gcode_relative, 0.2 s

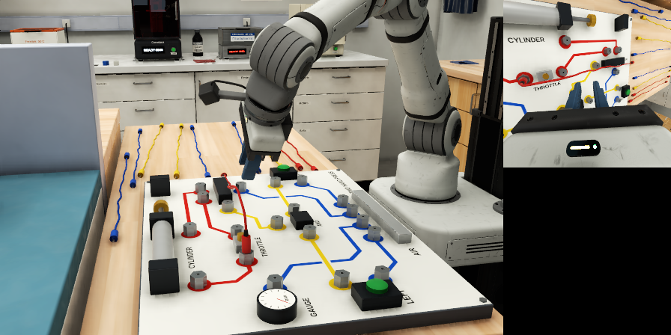R 559 289 144, 12 -52 -85, -2 -86 52, 22. Base. Camera 701 1074 402, -18 -93 -31, -98 19 0

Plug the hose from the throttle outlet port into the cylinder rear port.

G91 G1 X-0.1 Y-43.2 Z-6.9 A-1.3 B8.9 C9.3 S22.1
